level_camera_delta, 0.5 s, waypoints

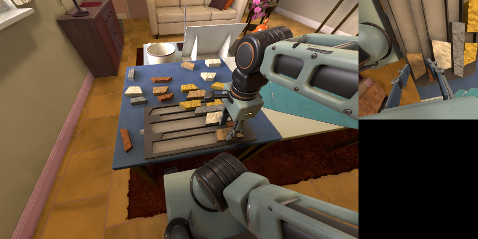R 180 383 237, 11 99 2, -17 0 98, 56. Base. Camera 1252, 0 81 59, 100 0 0

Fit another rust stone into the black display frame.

R484492524500501501493
